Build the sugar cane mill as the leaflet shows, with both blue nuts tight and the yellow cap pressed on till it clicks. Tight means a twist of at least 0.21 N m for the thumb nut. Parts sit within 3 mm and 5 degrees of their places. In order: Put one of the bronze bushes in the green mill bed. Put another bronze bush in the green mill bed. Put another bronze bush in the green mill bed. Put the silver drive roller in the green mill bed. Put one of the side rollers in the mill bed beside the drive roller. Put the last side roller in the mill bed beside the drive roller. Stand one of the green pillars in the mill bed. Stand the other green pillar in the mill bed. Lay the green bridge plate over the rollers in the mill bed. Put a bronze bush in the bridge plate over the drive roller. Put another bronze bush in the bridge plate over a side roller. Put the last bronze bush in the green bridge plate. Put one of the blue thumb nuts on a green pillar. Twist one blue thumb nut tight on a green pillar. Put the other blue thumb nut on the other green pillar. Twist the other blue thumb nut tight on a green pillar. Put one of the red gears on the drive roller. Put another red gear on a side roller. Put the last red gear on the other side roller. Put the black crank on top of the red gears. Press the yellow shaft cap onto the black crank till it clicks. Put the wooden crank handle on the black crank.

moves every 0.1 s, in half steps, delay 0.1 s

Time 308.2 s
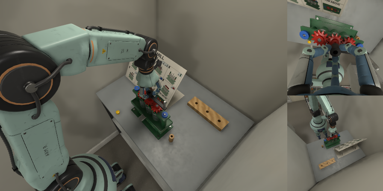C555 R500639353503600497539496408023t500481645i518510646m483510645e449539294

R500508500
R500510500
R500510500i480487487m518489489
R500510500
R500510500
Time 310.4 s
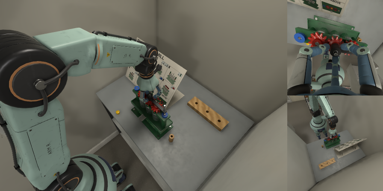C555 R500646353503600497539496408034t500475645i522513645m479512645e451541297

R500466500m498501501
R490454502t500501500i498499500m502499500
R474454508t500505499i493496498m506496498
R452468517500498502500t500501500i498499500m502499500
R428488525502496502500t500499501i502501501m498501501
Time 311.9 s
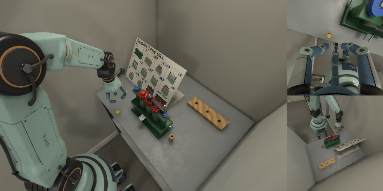C555 R455660363502600499546498411037t500474647i523513647m477513647e439540302

R466592506502496502500
R478596504502496502500
R488590500502496502500
R494572500
R498544500
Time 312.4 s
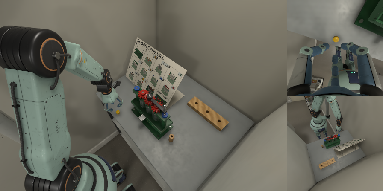C555 R446685365500600499550499413037t500474647i523513647m477513647e440549319

R500518500
hold
hold
R500500500
R504512500
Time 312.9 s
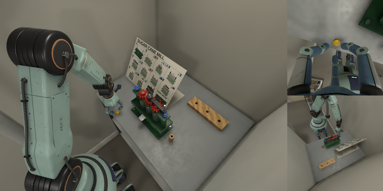C555 R446691365500600500550500413037t500474647i523513647m477513647e441552324

R510532500
R510544500500498502500
R506546500
R502534500
hold
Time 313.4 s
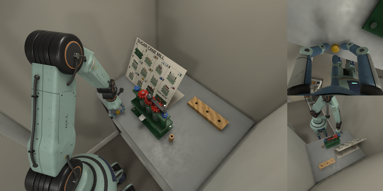C555 R447700365499600500551500414037t500474647i523513647m477513647e444558330

R500502498
hold
R500500500t500513500i489494500m510494500
hold
Rt500506499i492496499
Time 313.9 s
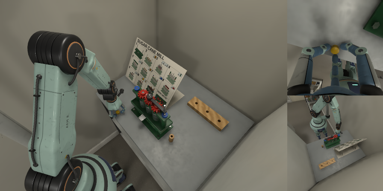C555 R447701365499600500551500414025t500481647i518510647m481511647e444559331

Rt500505497i492496496m507496496
Rt500512493i484491490m515491490
Rt500518490i478487485m522488485
Rm522488486
hold
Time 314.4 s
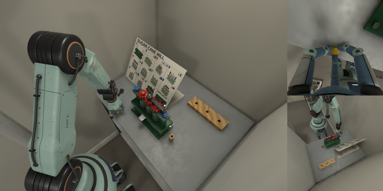C555 R447701365499600500551500414017t500484646i515508646m484508646e444559331

hold
R500472500
R500442500500502500500
R502416498500504500500
R508404498498506500500
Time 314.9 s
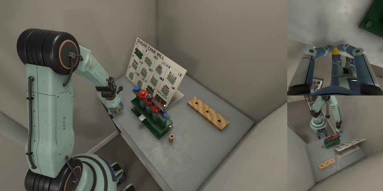C555 R447693365499600500550500413017t500484646i515508646m484508646e443555326

R516398500498506500500
R524400500498506500500
R538406496498506500500
R554412491498506500500
R566420489498506500500
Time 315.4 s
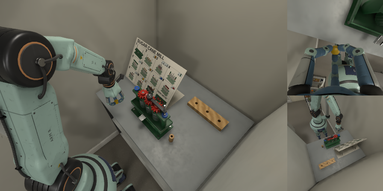C555 R454666364500600500545500411017t500484646i515508646m484508646e440542307

R572428487496508500500
R576432483496508500500
R578436479498506500500
R580436477498506500500
R580438477498506500500
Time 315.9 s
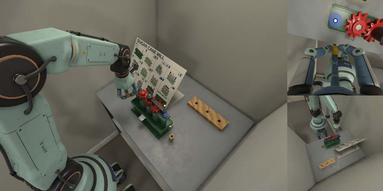C555 R472648360499600499539499408017t500484646i515508646m484508646e442538295

R584440477498506498500
R584448479496506498500
R578462485
R566480491498504500500t500516492m523489487
R540506494
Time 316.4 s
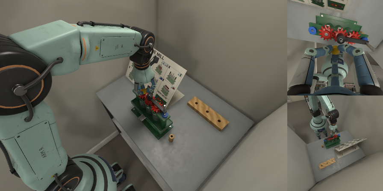C555 R496633354498600497534498406017t500484646i515508646m484508646e446538292

R516524498
R504518500
R500508500500500498500
hold
hold
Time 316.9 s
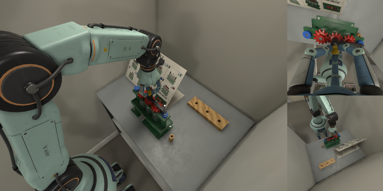C555 R500636353499600497533497406017t500484646i515508646m485509646e449539294

hold
R500504502
R500508502498500500500
R500510502
R502510502498500502500
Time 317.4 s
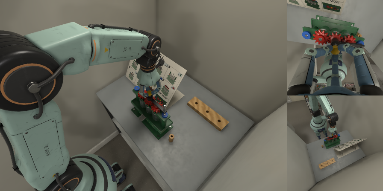C555 R500637353499600496533497406017t500484646i515508646m485509646e450540295

R500510500
R500512500
R500512500
R500510500
R500510500i477489486m521488486
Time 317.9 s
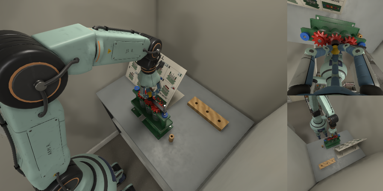C555 R500640353498600495533496406017t500484646i515508646m485509646e451541296

R500508500
R500508500
R500510500
R500512500
R500512500
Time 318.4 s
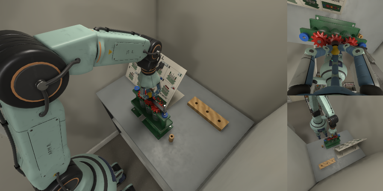C555 R500641353498600495533496406017t500484646i515508646m485509645e451541297

R500512500
R500514500
R500500500
hold
hold
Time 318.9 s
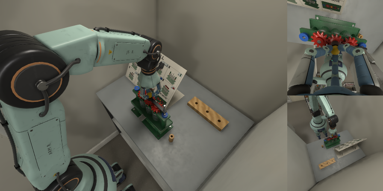C555 R500641353498600495533496406017t500484646i515508646m485509645e451541297

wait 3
R500500500
hold
R500498500
hold
R498498500
hold
R500498500
hold
Rt500512494i482492490m516490491
Rt500504498i494497497m506497497
Rt500499500i501500500m499501500
Rt500497500i503501500m498502500
Rt500495500i504502500m496502500
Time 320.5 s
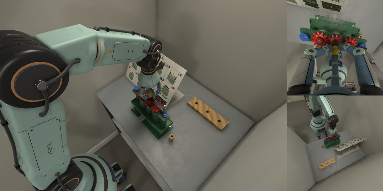C555 R500641353498600495533496406020t500483646i516508647m484509646e451541297

Rt500493500i505504500m495503500
Ri504503500m497502500
Ri502502500
R500498500500502500500t500497500i503502500m497502500
R502480496
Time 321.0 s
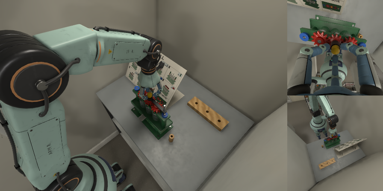C555 R500641353498600495533496406033t500475646i522512647m479512646e451541297

R510462490502506500500
R532456470504512500500m499500501
R553460447504518500500
R567468431504524502500
R573478423504526502500
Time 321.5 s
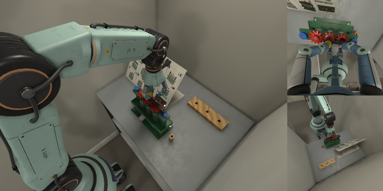C555 R506632347498600498525499403039t500473646i524514647m476514647e450539292

R569496417504526500500
R561518413506526500500
R547542418506524502500
R533560426504524502500
R517578450502524502500
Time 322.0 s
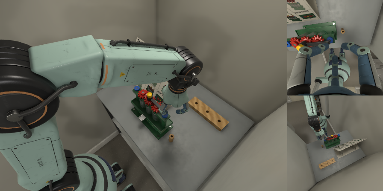C555 R523634325495600505501505400039t500473646i524514647m476513647e455539285

R502592476502524502500
R496604492504524502500
R498608496504524502500
R498610496504518502500
R498606498502510500500
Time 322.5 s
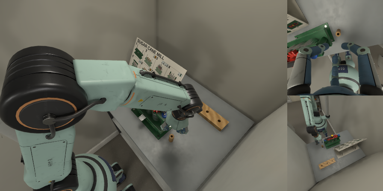C555 R525656318494599509480508402039t500473646i524514647m476513647e465544287

R498590500
R498570500
R500538500
hold
hold
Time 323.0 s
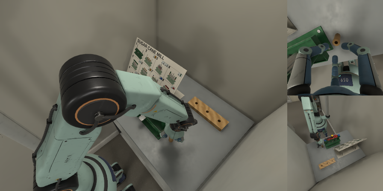C555 R525681318494599511474509404039t500473646i524514647m476513647e477552292

hold
R504522502
R508544502
R506550502500498500500
R502542500
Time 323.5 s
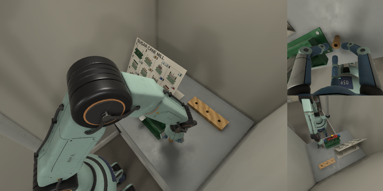C555 R525685318494599511474509404039t500473646i524514647m476513647e480554293

R500524500
R500508500
hold
R500500500t500505501i495497500m506497500
Rt500511501i490494500m511494500
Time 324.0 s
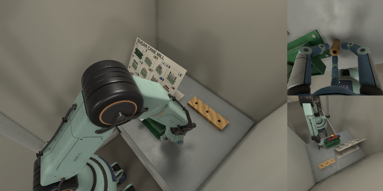C555 R526691318494599511475509404038t500473646i524514647m476513647e484558294

Rt500512500i489494500m511494499
Rt500503499i496498499m505497498
Rt500508496i489494494m511494494
Rt500514493i482490489m519489489
Rt500517491i479488487m521488487
